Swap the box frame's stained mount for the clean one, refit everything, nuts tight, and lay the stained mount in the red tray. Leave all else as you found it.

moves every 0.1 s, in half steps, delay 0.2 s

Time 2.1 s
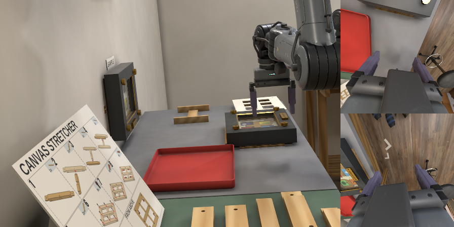C512 R639577662500600500600500491094e676526580 L565580597500600500600500491094e573535508

hold
B501499502
B502498507
B504496513
B507494520
B509491527
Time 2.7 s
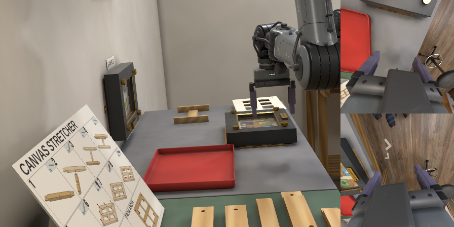C512 R637577663500600500600500493094e676526581 L564580596500600500600500493094e574535507

B512489534
B514488540
B516486546
B517485551
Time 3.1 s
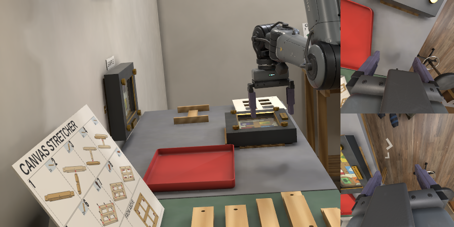C512 R629577667500600500600500503094e676526590 L563580593500600500600500503094e582535506

B519483556
B521482561
B523480566
B524479570
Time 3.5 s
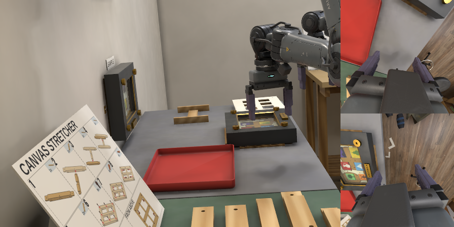C512 R613577672500600500598500520094e672526604 L561580588500600500598500520094e594535505

B526478573
B527478576
B528477579
B528477581
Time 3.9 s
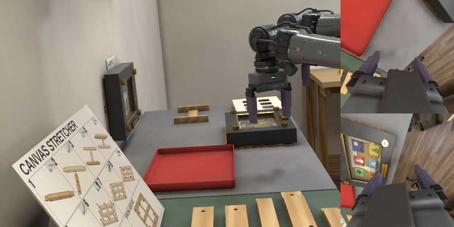C512 R592577674500600500591500541094e665526621 L560580581500600500591500541094e611535507

B529476582
B529476583
B529476583
B529476583
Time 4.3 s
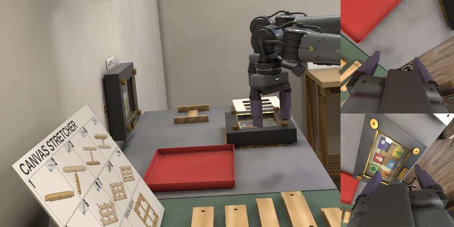C512 R568577671500600500578500563094e652526638 L560580573500600500578500563094e628535514

B529476582
B529476581
B528476579
B527477577
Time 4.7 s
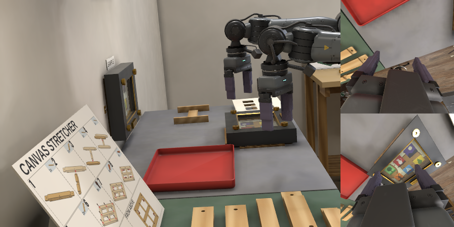C512 R545577662500600500560500580094e635526651 L562580565500600500560500580094e643535525

B525479574
B524480570
B523480566
B522481562
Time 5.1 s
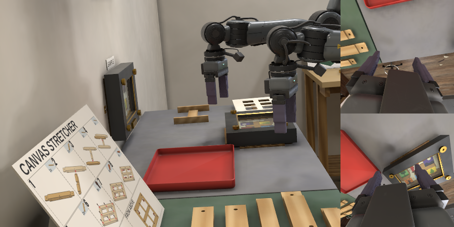C512 R527577649500600500540500592094e617526658 L566580558500600500540500592094e654535538

B520483557
B518485552
B516486547
B514487541
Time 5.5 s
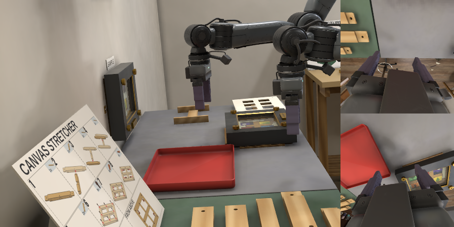C512 R516577636500600500523500597094e603526662 L570580554500600500523500597094e660535549

B511489534
B509492527
B507494521
B505495515
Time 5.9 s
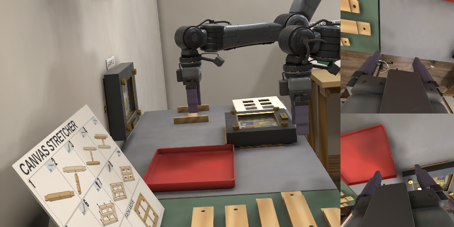C512 R510577627500600500512500599094e594526662 L573580552500600500512500599094e663535557

B503497508
hold
hold
hold
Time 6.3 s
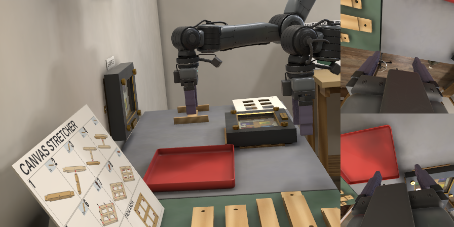C512 R508577625500600500509500600094e591526662 L574580551500600500509500600094e663535559

hold
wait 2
R496496501501500503500
R484488505501498509500
R465476510505498518500
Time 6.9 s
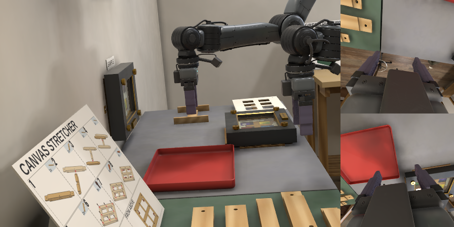C512 R509577625500600500509500600094e591526663 L574580551500600500510500600094e663535559

R448462513506496527500
R436448511507492536500
R428434509509490543500
R428422502508486549500e469486557
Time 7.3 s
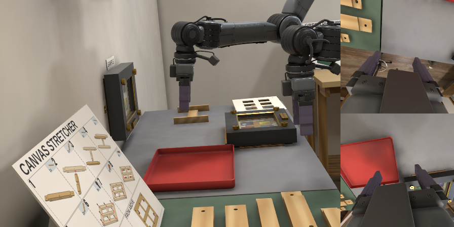C512 R500571627483599503507498600094e588525668 L574580551500600500510500600094e663535559

R433412491506478552500e466482569
R449408482506472552500e466476575
R470408469505468550500e466468581
R493416462503462545500e464458587
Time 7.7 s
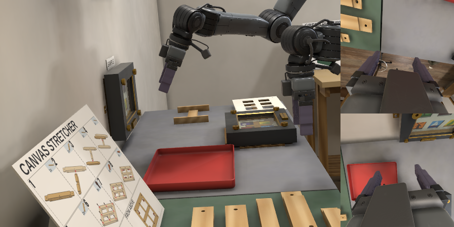C512 R485553627448585505495492600094e581521683 L574580551500600500510500600094e663535559

R518434464503458537500e467450592
R547460471504456527500e470440595
R576492486507454513500e475432599
R596528514511456499500e484426598
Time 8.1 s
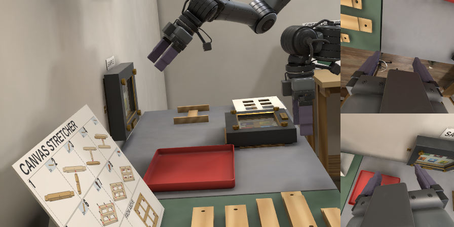C512 R487536618424563485467482593094e574510703 L574580551500600500509500600094e663534559

R612556544512462487500e494422597
R628574574516470476500e506422594
R637584602519478466500e514422588
R643582625520486458500e524424583
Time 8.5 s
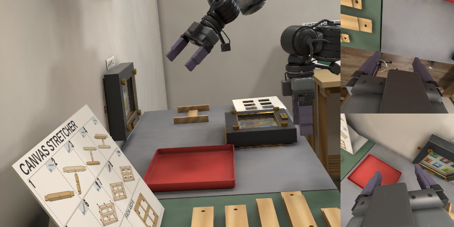C512 R508544624433568471443477579094e572493724 L574580551500600500509500600094e663535559

R649574640521496454500e530428577
R650558642521504454500e534434565
R647544637521508454500e538442560
R638528626520512458500e537450548
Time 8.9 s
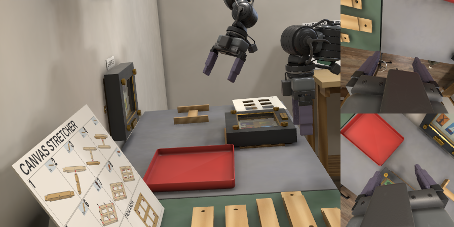C512 R540561652459589478432486572094e579478741 L574580551500600500510500600094e663535559

R627516610518514462500e535460541
R614506591515514467500e535466534
R593500570513514473500e527476527
R572498550509510480500e522482515
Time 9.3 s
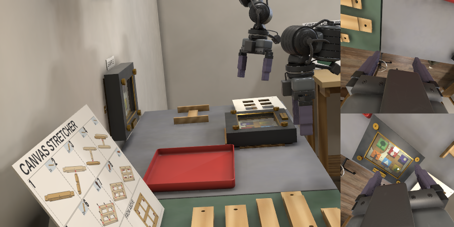C512 R570566678486599493436496577094e588469752 L574580551500600500510500600094e663535559

R549498532507506485500e513488512
R524496516504504493500e502492501
R507498504
hold
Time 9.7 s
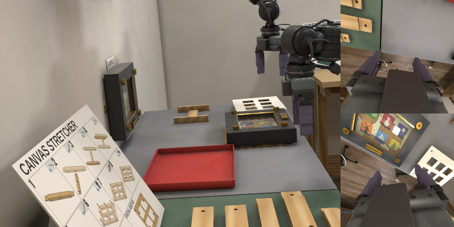C512 R584565688500600500441500581094e592466755 L574580551500600500509500600094e663535559

hold
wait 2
L497500501
L489498507501504503500
L476498517500512506500
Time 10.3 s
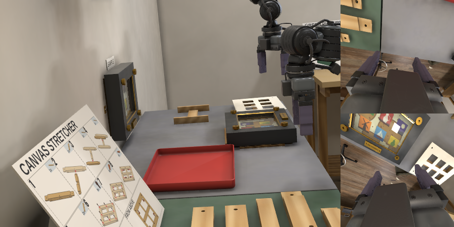C512 R585565688500600500442500581094e592466754 L574580551500600500510500600094e663535559

L461496530501520511500
L447492542502526513500
L434488555501532517500
L424484568500538521500
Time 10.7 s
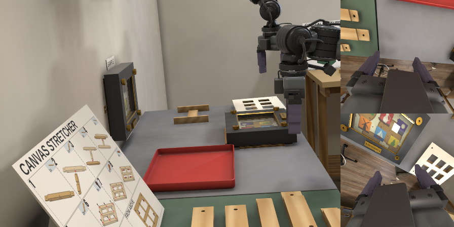C512 R585565688500600500442500581094e592466754 L566579557493600501523500597094e659536559

L415476582500546525500
L406466596499554529500
L404458612498558533500
L406448625496564539500
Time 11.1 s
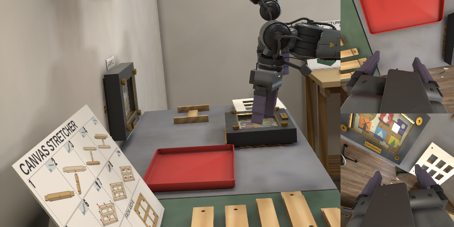C512 R585565688500600500442500581094e592466754 L547574575476597506554508584094e648540559

L412438640495570542500
L422428654492574546500
L435422664489578549500
L454420670486582550500
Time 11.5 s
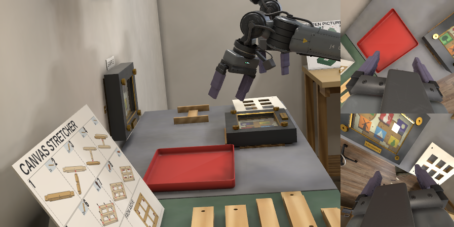C512 R585565688500600500442500581094e592466754 L528560605454587520583533546094e631543558

L478422676483586553500e413494510
L501426675480588557500
L523436665476588557500
L538448651472588556500
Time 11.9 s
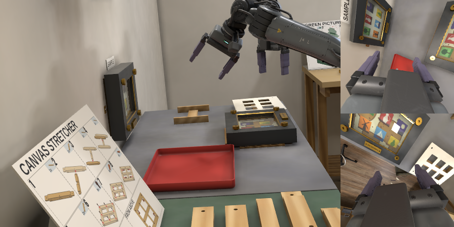C512 R585565688500600500442500581094e592466754 L523544643443570543572568486094e609541557

L552464634469588557500
L560480616467588559500
L559496592462586559500e409454503
L557508573460582561500e409444503
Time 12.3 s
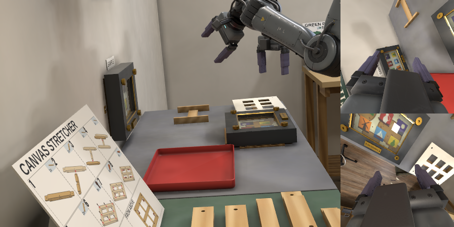C512 R585565688500600500442500581094e592466754 L533536672451559564512577438094e589534559

L551520550458580558500e415440502
L547534532457578556500e421436504
L538544514456578553500e425434505
L532550498455578551500e432430508
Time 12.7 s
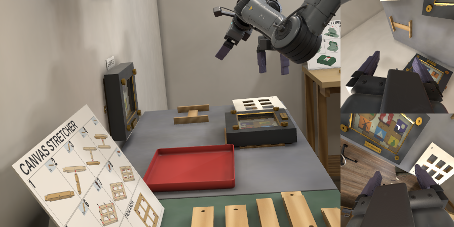C512 R585565688500600500442500581094e592466754 L544540684465562570441544432094e570521559

L527556481454576546500e438428510
L521560467454576540500e444426512
L515560452454574532500e450426511
R500500500 L509554440454572525500e458426514
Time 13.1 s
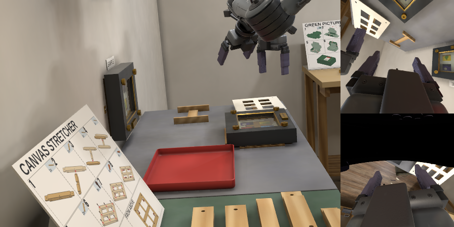C512 R585565688500600500442500581094e592466754 L550552681480576562404498473094e556506561

L500550429456566520500e464430516
L492542420455560515500e469434513
L486532414457554511500e474438515
L480520416460546506500e479440512
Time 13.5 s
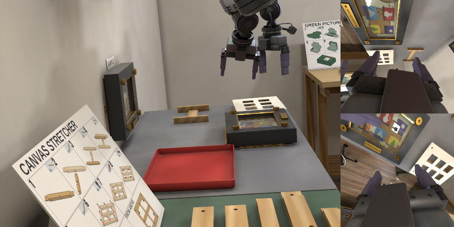C512 R585565688500600500442500581094e592466754 L550563665493591540406481527094e548490564

L480512418463538503500e484446512
L478506424468532500500e488452513
L479500433473526500500e491460510
L480496443477518501500e493468508
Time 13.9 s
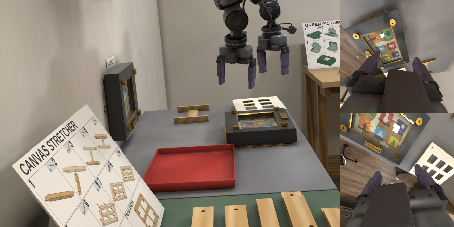C512 R585565688500600500442500581094e592466754 L546566647499599515420490559094e544479566

L485496455481514500500e495474509
L489496469488510498500
L493496481492506498500
hold
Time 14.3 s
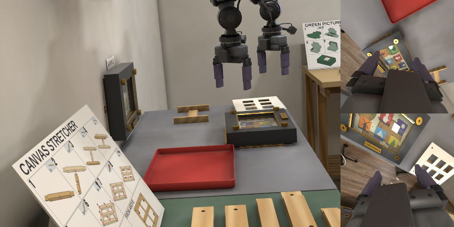C512 R585565688500600500442500581094e592466754 L542565637500600502427499569094e543473567

hold
hold
hold
R500504500 L500504500
R500514500e500514500 L500514500e499512502
